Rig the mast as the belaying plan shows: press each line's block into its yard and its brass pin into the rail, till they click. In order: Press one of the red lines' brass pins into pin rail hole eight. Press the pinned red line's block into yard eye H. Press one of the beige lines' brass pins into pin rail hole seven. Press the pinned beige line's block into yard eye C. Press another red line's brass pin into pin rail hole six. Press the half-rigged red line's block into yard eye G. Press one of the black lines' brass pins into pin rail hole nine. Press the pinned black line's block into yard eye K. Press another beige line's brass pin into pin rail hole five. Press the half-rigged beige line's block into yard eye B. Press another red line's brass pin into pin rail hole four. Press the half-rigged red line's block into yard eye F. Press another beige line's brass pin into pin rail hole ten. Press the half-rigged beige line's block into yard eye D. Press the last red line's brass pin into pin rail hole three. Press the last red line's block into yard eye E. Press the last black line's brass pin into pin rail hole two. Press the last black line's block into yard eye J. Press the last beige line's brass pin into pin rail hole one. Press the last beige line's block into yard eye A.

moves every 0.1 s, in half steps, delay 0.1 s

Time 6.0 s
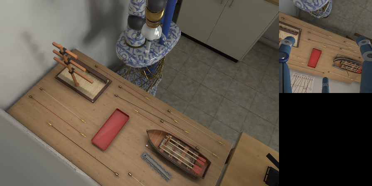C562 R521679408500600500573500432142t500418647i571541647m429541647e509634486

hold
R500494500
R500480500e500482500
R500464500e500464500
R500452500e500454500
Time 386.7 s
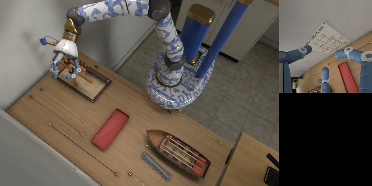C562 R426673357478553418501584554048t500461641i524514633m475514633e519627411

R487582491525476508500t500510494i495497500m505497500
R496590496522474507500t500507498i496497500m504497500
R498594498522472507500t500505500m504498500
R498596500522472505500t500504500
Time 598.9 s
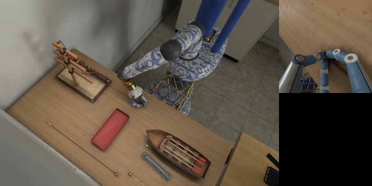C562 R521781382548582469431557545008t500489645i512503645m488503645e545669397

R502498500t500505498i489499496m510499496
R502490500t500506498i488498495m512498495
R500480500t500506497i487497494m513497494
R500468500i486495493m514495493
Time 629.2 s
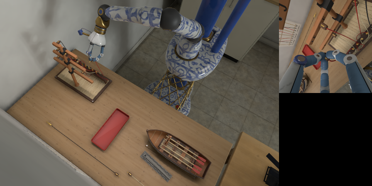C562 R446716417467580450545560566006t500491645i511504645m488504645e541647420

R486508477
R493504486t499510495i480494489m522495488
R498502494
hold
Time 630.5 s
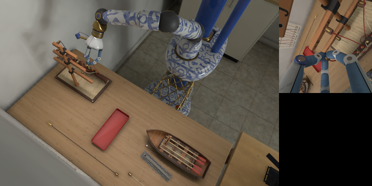C562 R444718414466580450545560566006t500491645i511504645m488505645e540649419

R493496486507500512500
R493496484509502515500
R493496486509502513500e522502474
R493498488507502510500
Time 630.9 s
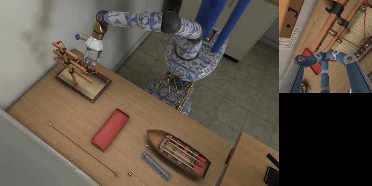C562 R442717412460579455541560569006t500491645i511504645m488505645e543648415

R493500490
R496500494t499509495i479495488m522495487
R496498496500500498500
R496500496493500488500
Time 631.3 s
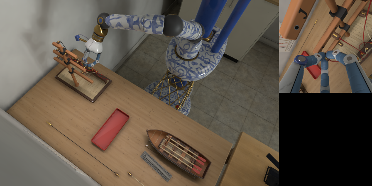C562 R441717410457579456539560570006t500492645i511504645m488505645e544649414

R496502498485500479500
R494502500485500479500
R496502498489500485500
R500502496494500498500
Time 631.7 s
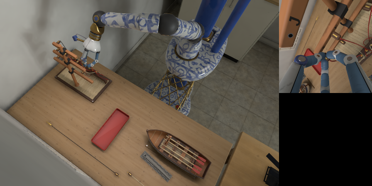C562 R440717410467580450547560565006t500492645i511505645m488505645e537652418

R502502496501500512500t499507496i480494489
R502500494511500519500
R501498492517500519500
R498498494506500504500t499507496
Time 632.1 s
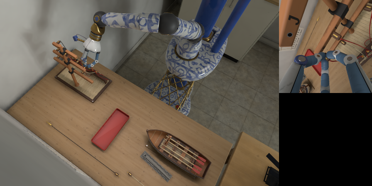C562 R440717409461579453542561567006t500492645i511505646m488506645e542650415

R494498498491500487500t499507496
R492504501481500483500t499502499i479494488m522494487
R494506498479500491500t499501500
R498504494490500503500t499501500m522494487
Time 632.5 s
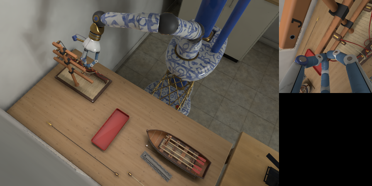C562 R440717409466578448546562563004t500496643i511505646m488506645e537651419

R499504492501500508500t499501500
R499504492505500508500t499501500i478495487
Rt499500500
Rt499500500i477495487
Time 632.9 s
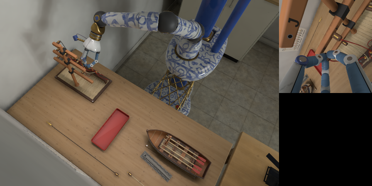C562 R440717409463576447544565562004t500496643i511505646m489506645e539650419

hold
Rt499499501
Rm523494487
R497502492502500502500t499502500i472492482m528491481
R497502490509500511500t499504498i469490478m531489477e517500479
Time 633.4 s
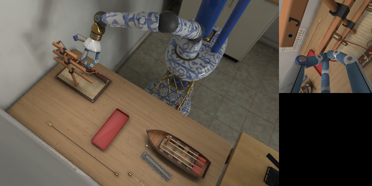C562 R440717409462576447543565563004t500496643i511505646m489506645e539650418

R499504488513498519500i468490477e526498472
R497504490502498506500i470491479m529490479
R493504492491500487500
R494502496497500482500
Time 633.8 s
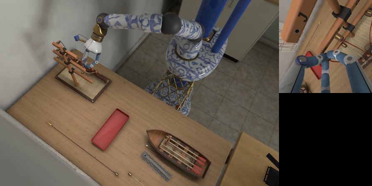C562 R440717409461576449542565564003t500496643i511505646m489506645e540650417

R498500496505500488500i469492479
R500502498508500493500t500503499
R502502500504500496500t500502499i477490485m522490485
Rt500501500i491498496m509497496
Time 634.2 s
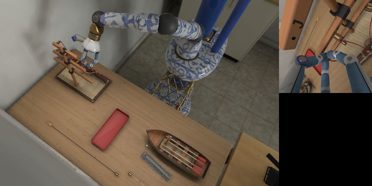C562 R440717409466580451546560566004t500495643i511504646m489505645e539651417

Rt500500499i500501500m500501500
Rt500499499i501502500m499502500
Rt500498500i501502500
Rt500497500i501501499m499502499
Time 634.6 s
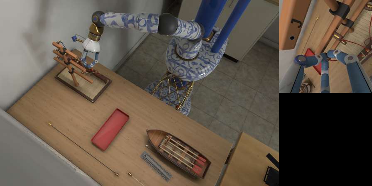C562 R440717409466580451546560566008t500494643i514506646m487507645e538651417

Rt500492501i504503500m496503500
Rt500490502i504504500m494505501
Rt500491503m495503502
Rt500494502i501502500m499501501
